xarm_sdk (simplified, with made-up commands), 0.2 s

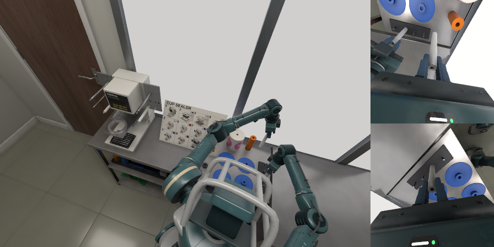R 541 37 124, 0 0 -100, -100 -8 0, 16. L 627 169 255, 14 -20 -97, 83 56 0, 17. Base. Camera -145 -30 1077, 40 50 -76, 80 -60 3
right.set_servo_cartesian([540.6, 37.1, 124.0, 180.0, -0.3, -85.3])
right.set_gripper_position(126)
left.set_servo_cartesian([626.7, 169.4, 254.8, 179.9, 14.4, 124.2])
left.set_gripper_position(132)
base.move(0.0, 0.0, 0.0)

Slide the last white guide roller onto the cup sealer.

right.set_servo_cartesian([540.7, 37.4, 124.0, 179.9, -0.3, -85.2])
right.set_gripper_position(0)
left.set_servo_cartesian([626.6, 169.4, 254.9, 179.9, 14.4, 124.1])
left.set_gripper_position(0)
base.move(-0.1, 0.1, 0.0)
